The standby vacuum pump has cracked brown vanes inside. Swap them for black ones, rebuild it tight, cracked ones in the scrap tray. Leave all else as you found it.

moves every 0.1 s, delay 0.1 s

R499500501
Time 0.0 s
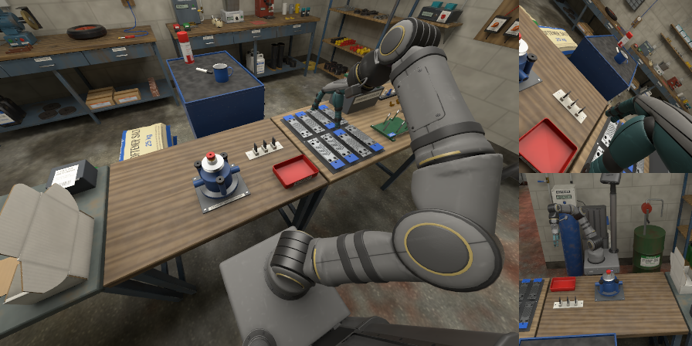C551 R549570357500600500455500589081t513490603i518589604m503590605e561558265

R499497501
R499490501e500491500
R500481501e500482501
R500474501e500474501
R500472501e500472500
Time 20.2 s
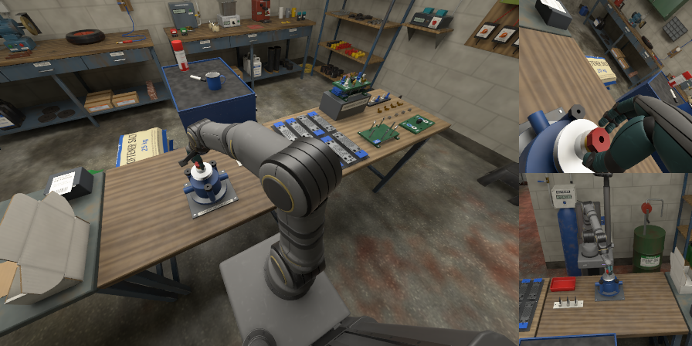C551 R446619356501600498438502578038t513514604i520565605m505565605e516547285

R500499503502564500500
R500498504502569500500
R500498503503572500500
R501498502502573499500
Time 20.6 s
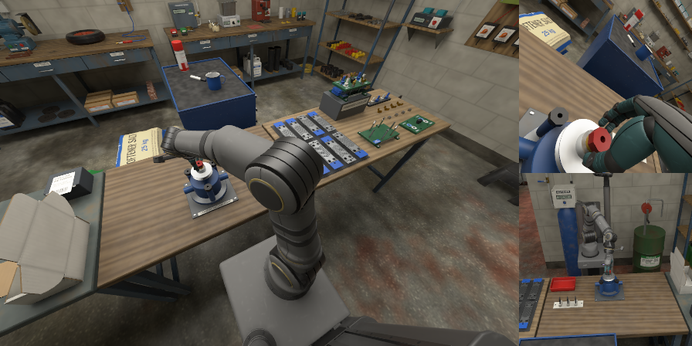C551 R445619356500600498500502600038t513514604i520565605m505565605e509549287

R501499501501574499500t500504500i500497500m500497500
R501500500501574499500t500506500i500495500m500495500
R501501500501568499500
R501501499500548499500t499505500i500495500m500495500
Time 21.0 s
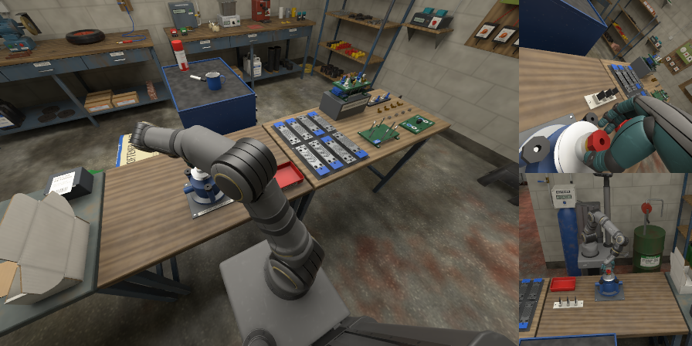C551 R446619357499600500574501568033t513516605i520562605m505562605e494557296

R501500499t499504500i500495500m500495500
Rt500504500i500495500m499500500
Rt500501500i500499500m500499500
Rt501507498i500497499m500496498
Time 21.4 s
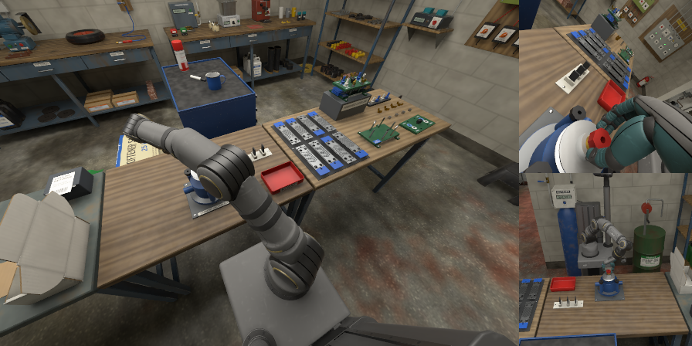C551 R446619356500600500595500532026t513520605i520558606m505560606e486565301

Rt501512497i499495498m500493498
R501499500500486500500i499494498
R501499501500464500500m500493498
R501499501500444500500
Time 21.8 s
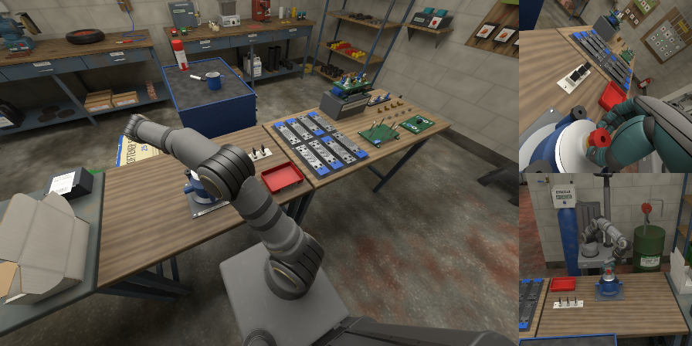C551 R446619356500600500592500539024t513522604i520557605m505559605e487565301

R501499501500433500500t500511497
R501499500500428500500
R501499500500427500500t500513496i500495499
R501499500501428500500t500515496i500495499m500494498
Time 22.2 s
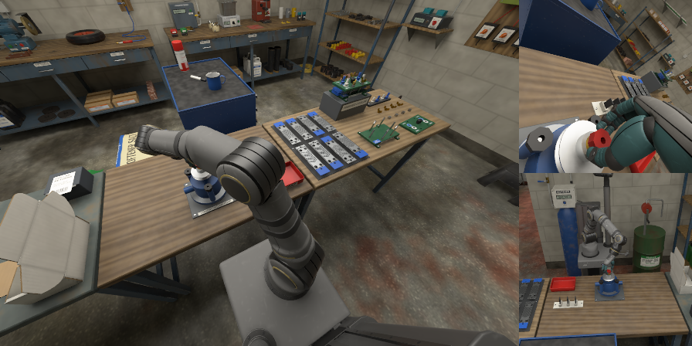C551 R445619356500600499543501590024t513521604i520556605m505558605e499554293

R501499500500429501500t500517495i499494499m500493498
R501499501500433501500
R501499502501440501500
R501499503501447501500t500516496
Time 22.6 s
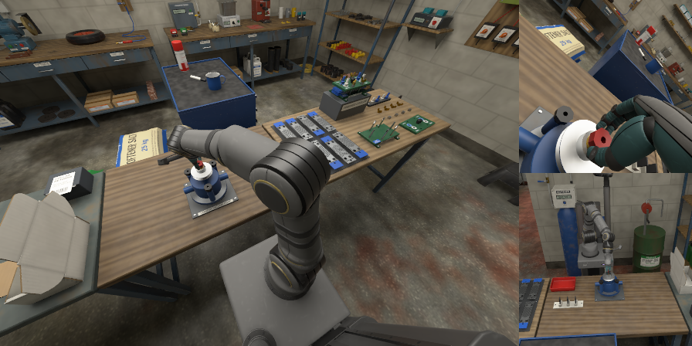C551 R445619355501600498466502594023t513522604i520556605m505558605e513548285

R501499504501450501500
R501499504501450501500
R501499504500449501500
R500499504500443502500
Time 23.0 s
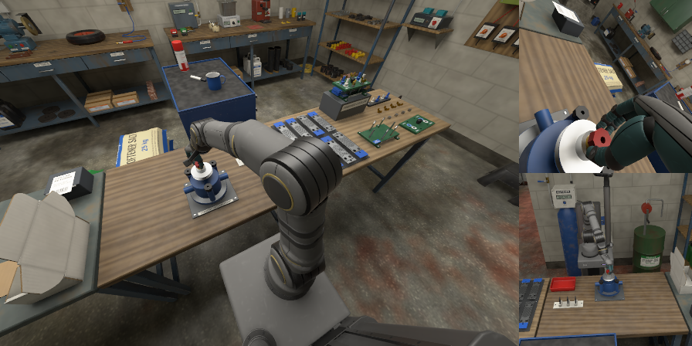C551 R446619356502600500420502560023t514521604i520556605m505558605e516547286

R499499504499436502500
R499499504499431502500
R499499504499428502500
R499499504499427502500t497517495
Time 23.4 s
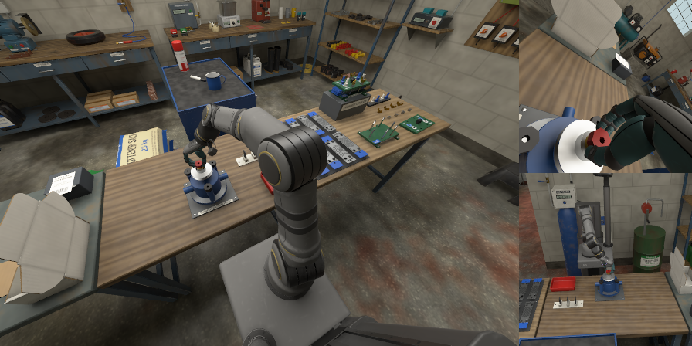C551 R446619356502600501400502494023t515521605i520556605m506557605e515550297

R499499503498426502500t496515496m500495499
R499499503498427501500t498507498i500498499m500498499
R498499503499428500500t499500500i500501500m500501500
R499500502499445500500t500499500m500501500
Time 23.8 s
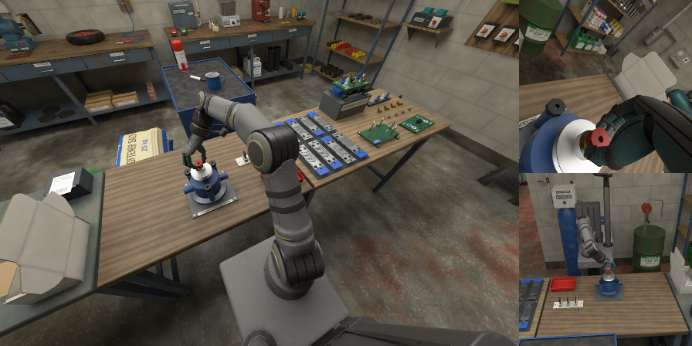C551 R445619356501600501429501430024t516520605i520556605m506557605e509562315

R500500501499469500500t499498500i499501500m500502500
R502500500499503500500t500498500i499501500m500503500
R501499500499531500500t500496500i500502500m500505500
R501499501499552500500t499495500i500506500m500505500
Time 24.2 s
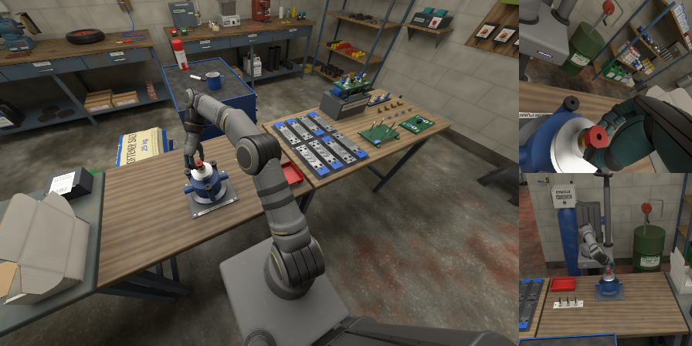C551 R445619356500600501462501408029t516518605i519559605m506560605e502572321

R501499501499563500500t498496500m500504500
R501499501500569500500
R502500501500571500500t498499500
R502500501500571500500i501500500
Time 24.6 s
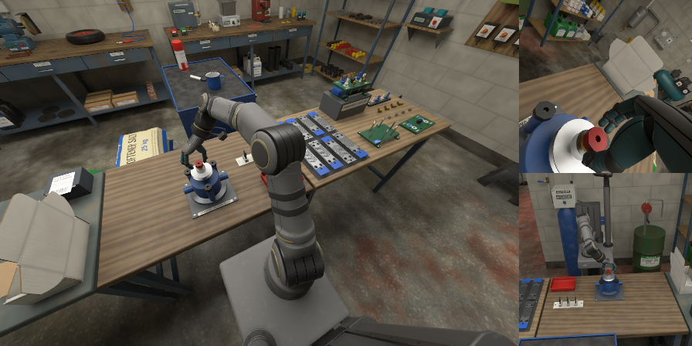C551 R445619356501600500412501453038t514514605i519565605m506564605e511559311

R502500501500570501500
R502500501500567501500
R502500501501562501500
R501499501501557501500
